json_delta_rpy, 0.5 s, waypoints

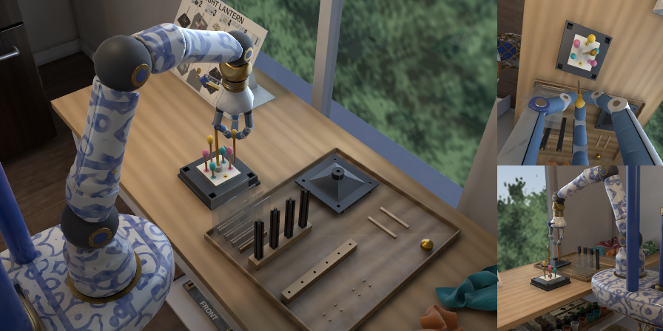R 487 98 226, 2 8 -100, 98 -22 0, 11, tips 0 -14 146, 11 6 146, -12 7 146. Base. Camera -152 -791 1135, 45 58 -68, 79 -61 0

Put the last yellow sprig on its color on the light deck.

{"arm": {"position": {"x": -3.0, "y": 42.4, "z": -57.6}, "rotation": {"roll": 0.4, "pitch": -0.3, "yaw": -2.3}, "grip": 0.00, "thumb": {"thumb_x": 0.0, "thumb_y": 12.5, "thumb_z": -7.0}, "index": {"index_x": -16.1, "index_y": -9.3, "index_z": -10.0}, "middle": {"middle_x": 16.3, "middle_y": -9.3, "middle_z": -10.1}}, "base": {"forward": 0.0, "left": 0.1, "turn_left": 0.0}}
